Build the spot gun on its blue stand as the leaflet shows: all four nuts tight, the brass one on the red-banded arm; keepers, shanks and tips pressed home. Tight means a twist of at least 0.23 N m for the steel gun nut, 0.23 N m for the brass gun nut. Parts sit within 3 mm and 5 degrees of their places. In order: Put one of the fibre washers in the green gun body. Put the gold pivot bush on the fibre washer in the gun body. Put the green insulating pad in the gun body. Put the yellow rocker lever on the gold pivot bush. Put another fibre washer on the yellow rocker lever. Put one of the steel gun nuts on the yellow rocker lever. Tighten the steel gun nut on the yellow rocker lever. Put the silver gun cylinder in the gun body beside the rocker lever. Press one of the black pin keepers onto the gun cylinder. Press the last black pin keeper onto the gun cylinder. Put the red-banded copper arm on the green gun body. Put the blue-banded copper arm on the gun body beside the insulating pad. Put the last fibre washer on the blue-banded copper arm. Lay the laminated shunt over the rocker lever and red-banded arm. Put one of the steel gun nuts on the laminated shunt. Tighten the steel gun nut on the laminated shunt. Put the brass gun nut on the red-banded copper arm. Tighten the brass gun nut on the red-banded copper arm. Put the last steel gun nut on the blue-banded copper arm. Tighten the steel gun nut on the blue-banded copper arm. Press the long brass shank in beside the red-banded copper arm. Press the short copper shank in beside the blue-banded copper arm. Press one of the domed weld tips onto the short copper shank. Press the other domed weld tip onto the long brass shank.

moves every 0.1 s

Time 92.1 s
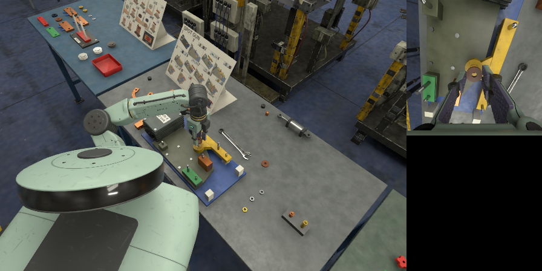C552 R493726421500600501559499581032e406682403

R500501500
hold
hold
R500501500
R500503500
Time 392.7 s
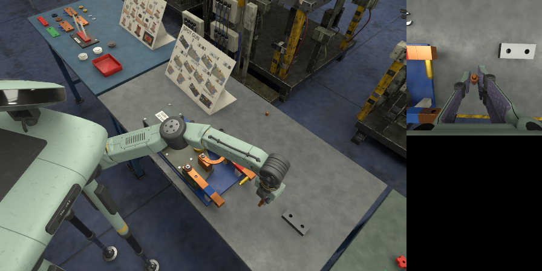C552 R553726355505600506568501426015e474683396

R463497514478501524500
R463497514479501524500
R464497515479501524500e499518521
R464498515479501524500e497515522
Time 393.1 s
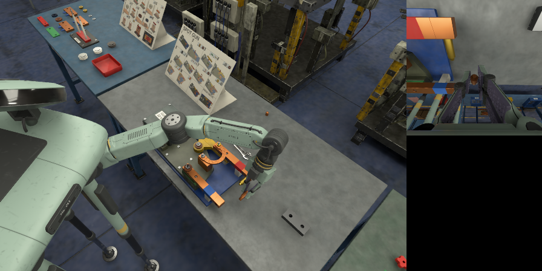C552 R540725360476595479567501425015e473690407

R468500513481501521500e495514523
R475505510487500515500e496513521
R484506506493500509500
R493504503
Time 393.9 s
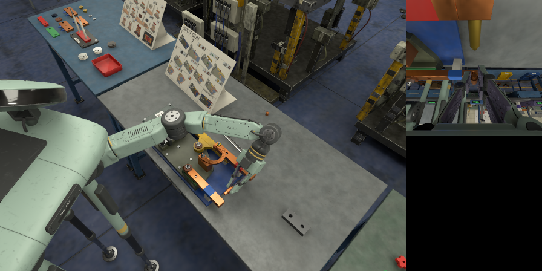C552 R526726365452577458566500425015e471696416

R499505500499500500500
R499506500
R500505500
R500505499
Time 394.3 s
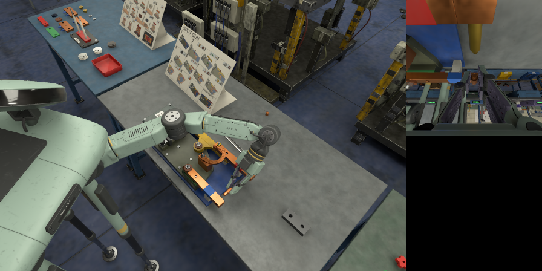C552 R526728365452576457566500425015e471697417

R499506499
R499506500
R500505500
R500505499
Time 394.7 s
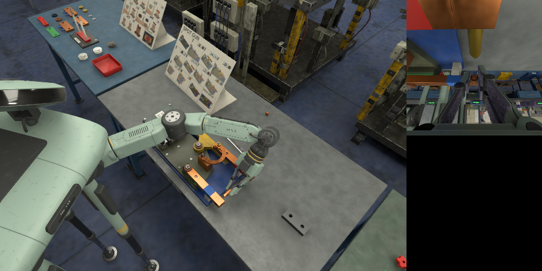C552 R526731365452576457566500425015e471699418

R500506499500501500500
R500506500
R499506500
R499505499
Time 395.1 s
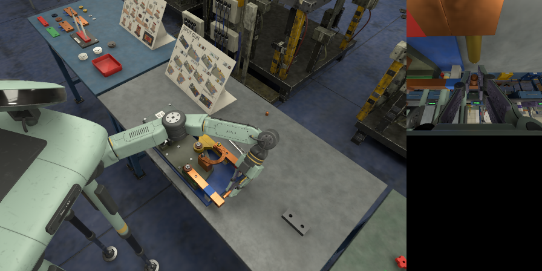C552 R526734365451576458565500424015e471700418

R498503498
R497501497
R496500497
R495500497
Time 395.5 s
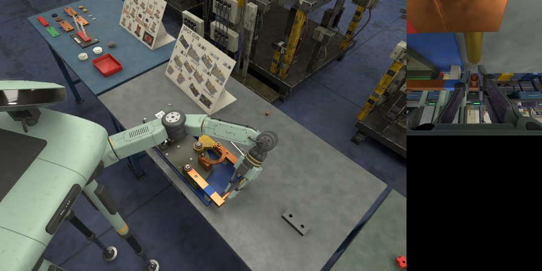C552 R525734364451576458565500424015e470701419

R495500497
R497500497
hold
hold
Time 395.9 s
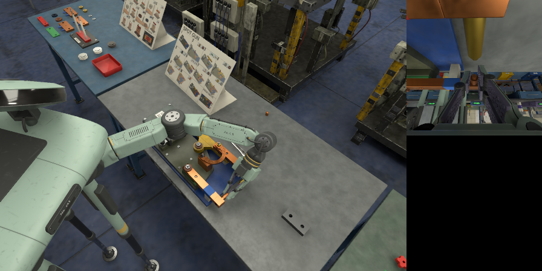C552 R523734363451576458565500424015e470701421

hold
R499500500
R498500498e500496501
R496500497
R495500496
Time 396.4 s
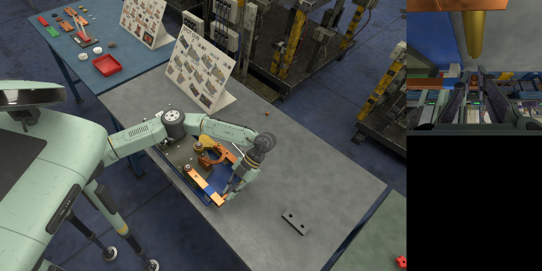C552 R522734362451576458565500424015e469700421

R496500496
R497500497500500501500
R497500497
hold
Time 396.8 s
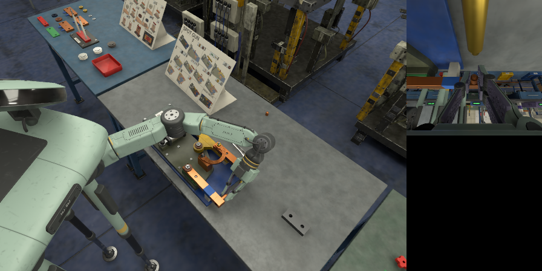C552 R522734361451577458565500424015e469700422

hold
R500500500
R502500502
hold
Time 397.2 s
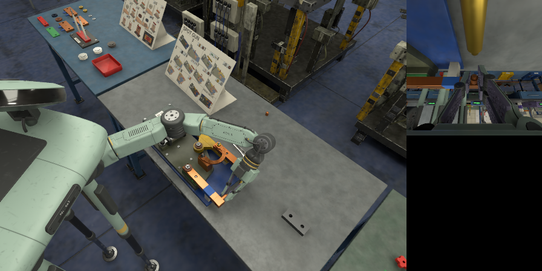C552 R522734361451576458565500424015e469701421

R502500502
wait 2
R501500501500500500514
R500501500
hold
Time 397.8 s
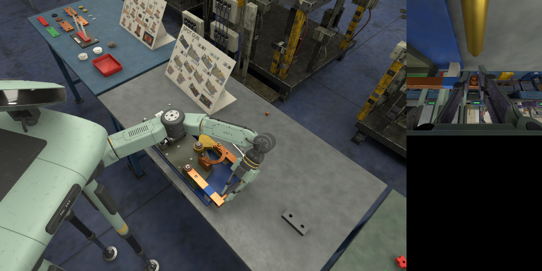C552 R522734362451576458565500424021e469701421

R500497500501500499500
R501485501502499499500
R502473505505499498500
R505468519510498496500e497470496
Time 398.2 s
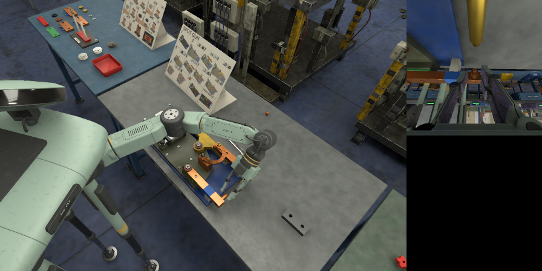C552 R522730362452578459566501425029e469697421

R510469536514497494500e495464497
R515480550517496493500e491465499
R517493558518496493500e491470500
R518501562518495492500e491479504
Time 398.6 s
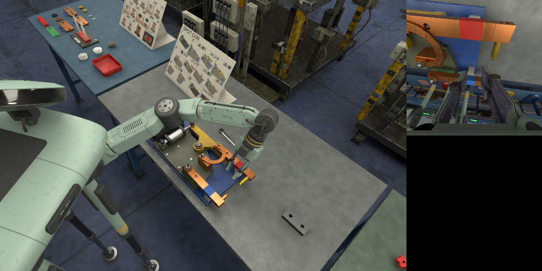C552 R528720382462590478571513431029e466683420

R518506561517495491500e492488507
R518508561518495491500e493491507
R518509561518495491500e493494508
R519509562518495490500e493496509
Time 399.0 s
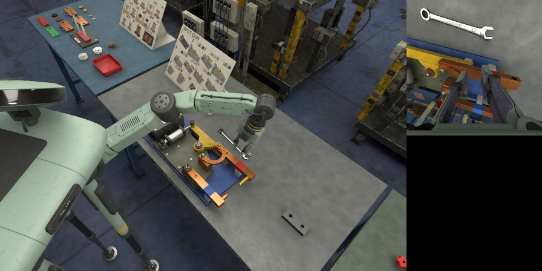C552 R535722409475597499578520441029e463679423

R518510562517496489500e493496511
R518509561517496489500e493498511
R519509563517495489500e494501510
R519510562517495488500e494502511
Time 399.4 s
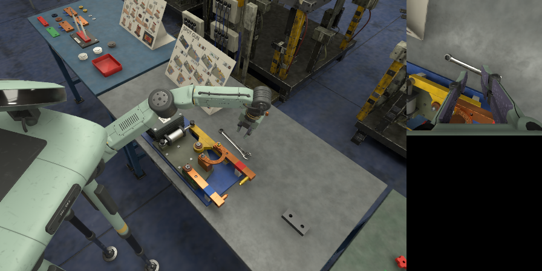C552 R543726435489597522585521452029e460678427

R518510560516495488500e494503511
R518509560516496488500e495505510
R519509560516496487500e496507510
R519510561515496487500e496509509
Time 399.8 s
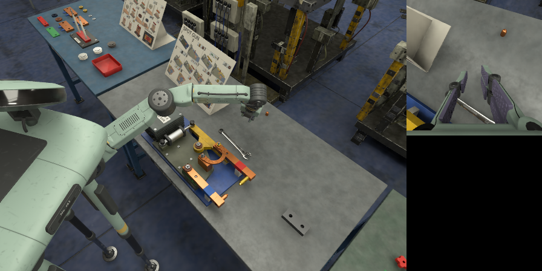C552 R551729461503590544591516463029e459680430

R519509561515496486500
R518509560515496486500
R518509558514497486500
R516508551512498489500
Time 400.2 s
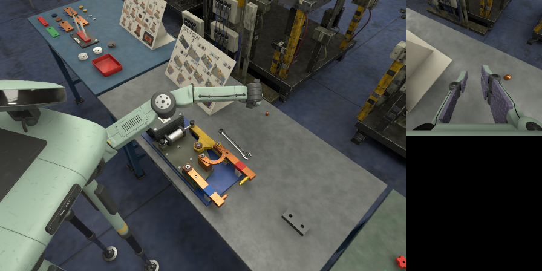C552 R558732487515577562596505471029e460687433

R513507540508499492500
R509505522505500495500
R504502508
hold
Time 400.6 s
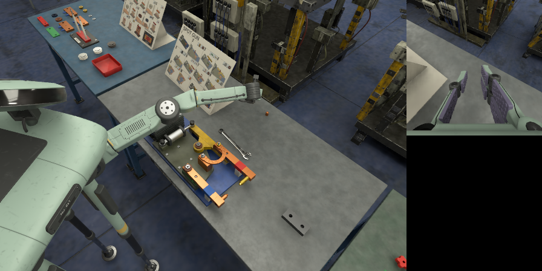C552 R561734499520571568596500472029e462693431

hold
hold
hold
B499497500
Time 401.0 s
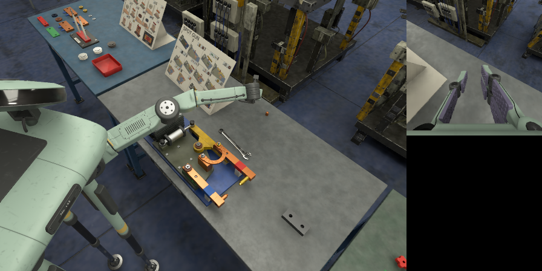C552 R561734499520570568596500472029e462693431

B494490500
B488481500
B483473500
B480468500
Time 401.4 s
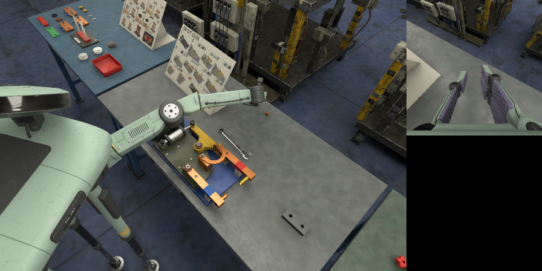C552 R567734492520570568596500472029e468693425

B480467500
B481469500
B484475500
B490485500
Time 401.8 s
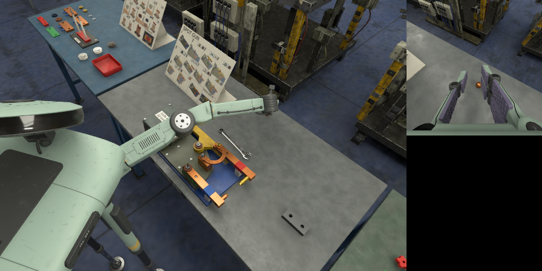C552 R578734480520570568596500472029e479693413

hold
hold
hold
hold
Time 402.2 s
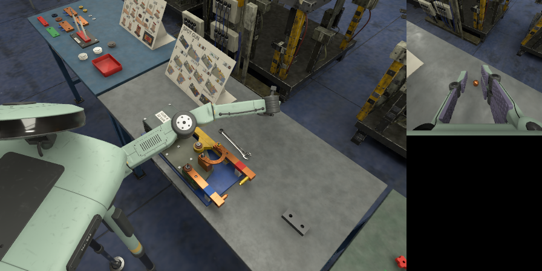C552 R578734480520570568596500472029e479693412

hold
hold
hold
R501509500
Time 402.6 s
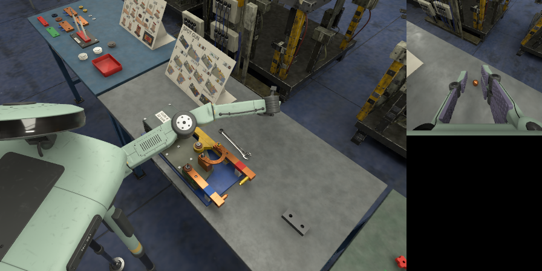C552 R579734480520570568596500472029e479693412

R502519499
R502522499
R502519500
R501515500
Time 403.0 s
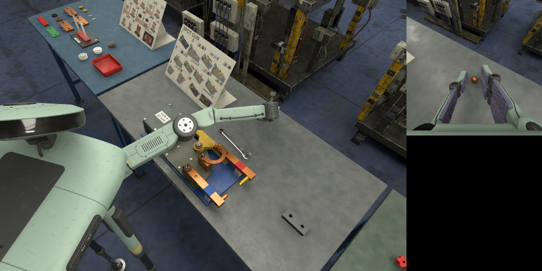C552 R579743479520570568596500472029e480697412

R501512499499500500500
R501506500
hold
hold
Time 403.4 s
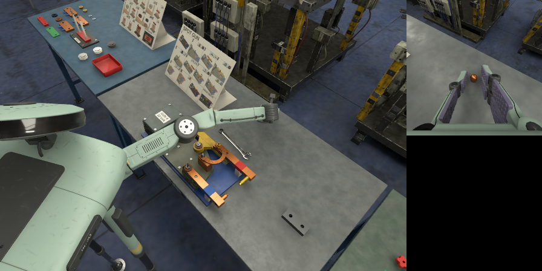C552 R580745479520571568596500472029e481699412

hold
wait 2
R499500500
hold
hold
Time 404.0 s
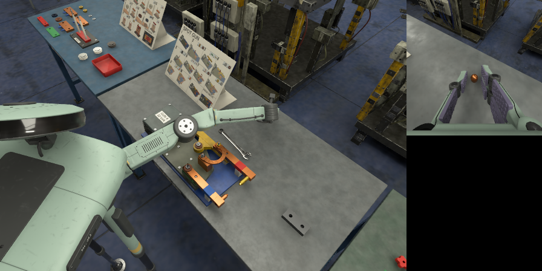C552 R579745479520571568596500472029e480699412

hold
R500500500500500500478
hold
hold
hold
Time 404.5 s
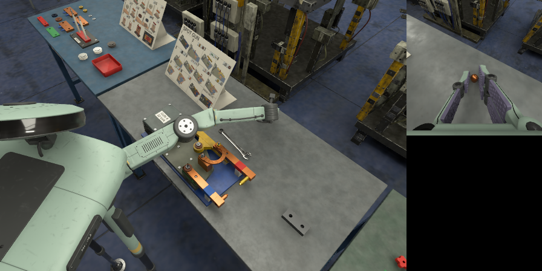C552 R579745479520571568596500472015e480699413

hold
hold
hold
hold
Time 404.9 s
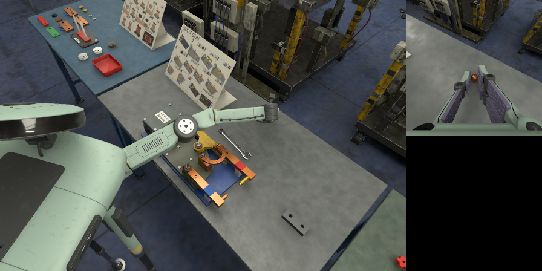C552 R579745479520571568596500472014e480699413

R500498499
R498487496498500502500
R494475490496501505500
R487471473491502509500
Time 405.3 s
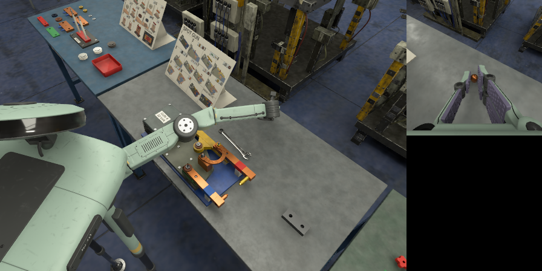C552 R578740477518573565596502471014e480696412

R480475458486503513500
R476481448483504516500e495476497
R473486443481505517500e496478496
R472489442481505516500
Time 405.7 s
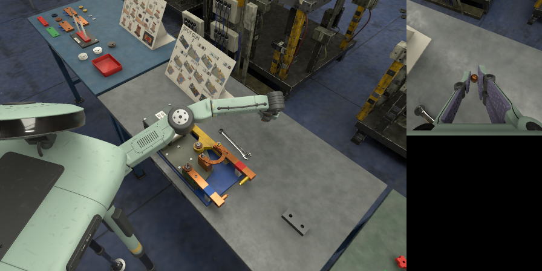C552 R569731457505588547592514464014e477686413

R471491440480505516500
R472492442480505516500
R472493442480505515500e501494496
R472492440480505515500
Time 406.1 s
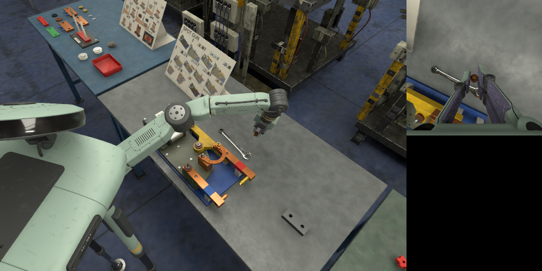C552 R557728431488597520585521451014e476682413

R471491440479505514500
R472492440478505514500e499502500
R472492442478505513500e499494499
R472491441478506512500e497489499
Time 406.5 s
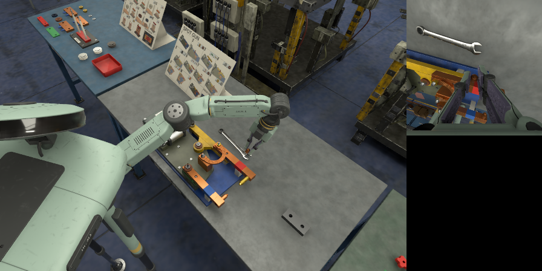C552 R546724406470595493576519438014e475680413

R472491440478505512500e496491500
R473493442478504511500e498500504
R474496443478504511500e498509507
R476500449479504510500e499515509
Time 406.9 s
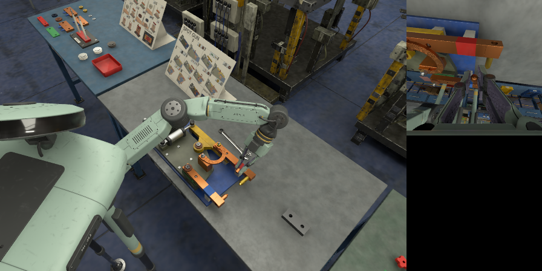C552 R534721381454583468568510428014e473679415

R480504457482503508500e500517509
R487512471487501505500
R493516484492500503500
R497513493
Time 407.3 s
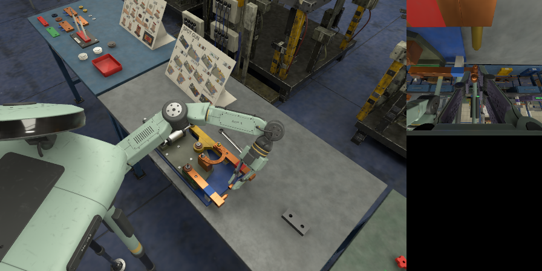C552 R528725367447571454566500424014e473686418

hold
R500500500500500500500
hold
R500501500
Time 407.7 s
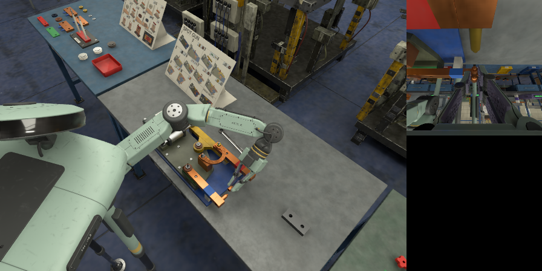C552 R528726367447571454566500425014e473687419

R500503500
R500505500
R500506500
R500506500
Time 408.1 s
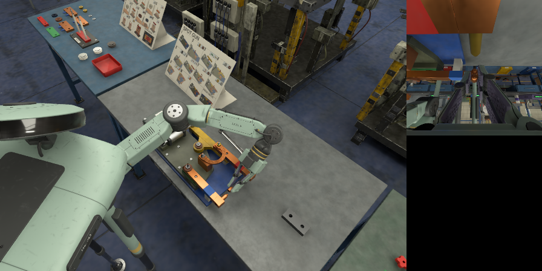C552 R528728367447571454566500425014e473688419

R500505500
R500505499
R500506499499500501500e500502500
R500506500e502501499
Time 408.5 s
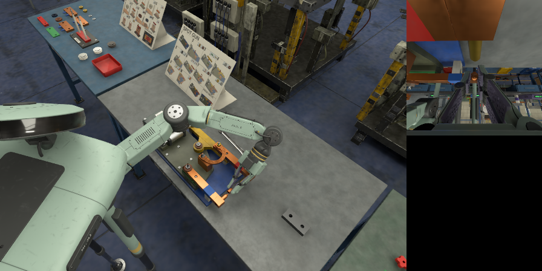C552 R528731367446570453566500425014e473689419

R500506500
R500506500
R500505500
R500505500
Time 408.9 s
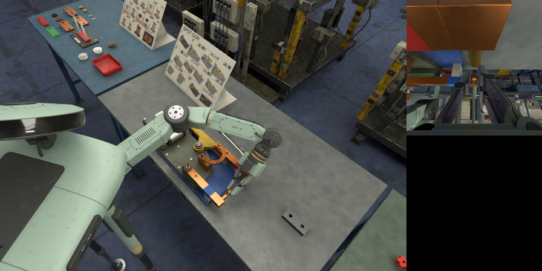C552 R528733367446570453566500425014e473690419

R500506500
R500504499
R499501499
R497500498
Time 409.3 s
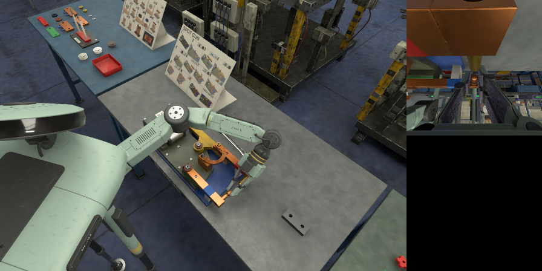C552 R527734366446570453566500424014e473691420

R496500497
R496500496
R496500496
R496500496
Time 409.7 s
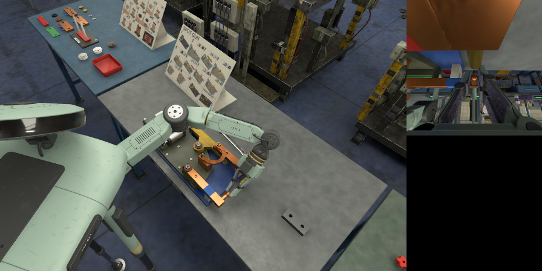C552 R526734365446570453566500425014e473691421

hold
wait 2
R496501497
R495501496499500501500
hold
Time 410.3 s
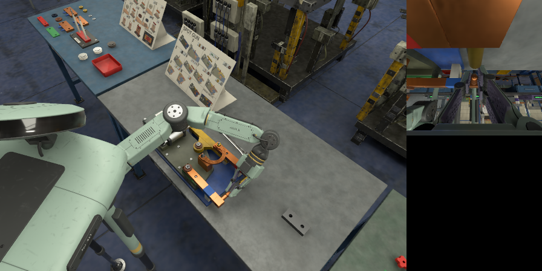C552 R526734365446570453566500425014e472691421

hold
hold
R500500500
R501500501
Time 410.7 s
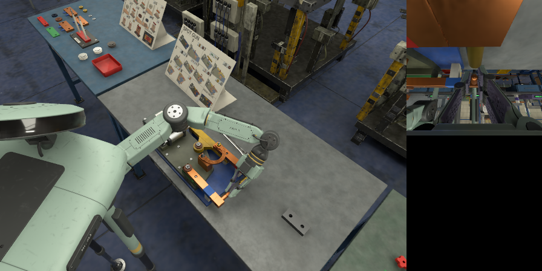C552 R525734365446570453566500425014e472691421

R501500502
hold
hold
R501500501500500500515e501496498
R500500500
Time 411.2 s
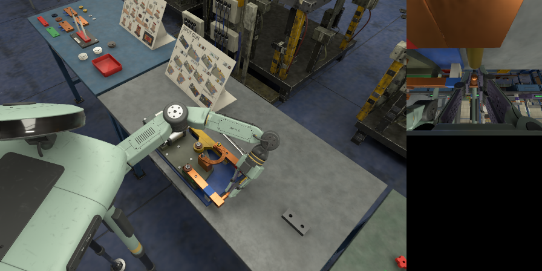C552 R526734365446569452566500425016e472691421

hold
R500498500
R499486501501499500500
R498471502502498501500
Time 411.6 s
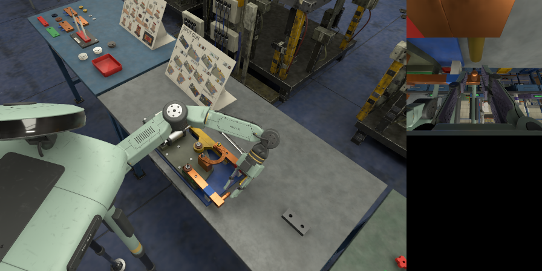C552 R525732365446569452566500425030e472690421

R495458508506494502500e491474500
R491452514511489503500e484472505
R486457521515484504500e479478512
R484468527518480505500e475487517
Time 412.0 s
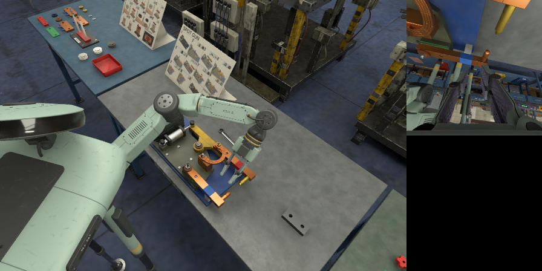C552 R521712372452576456579516441030e466679423

R483478530519477505500e472488519
R482486529519475504500e470488519
R482492528517475504500e470490518
R483496529516475504500e470495518
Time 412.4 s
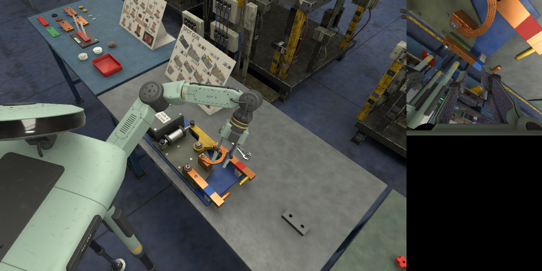C552 R513706385463584462593532481029e453674431

R483498530516474503500e468492516
R482500529515474503500e467492514
R482500529515473502500e465493513
R483501529514473502500e467498513
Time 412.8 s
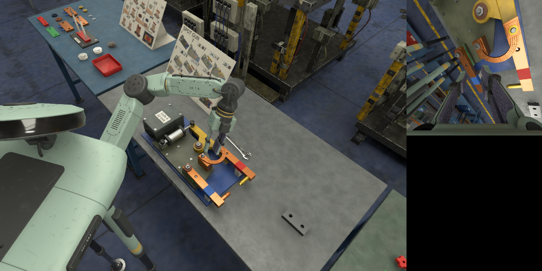C552 R506706396472591468591535520030e438671438

R482502530512472501500e466498512
R482503530511471501500e463495509
R482502530511471500500e466500509
R483501530510472500500
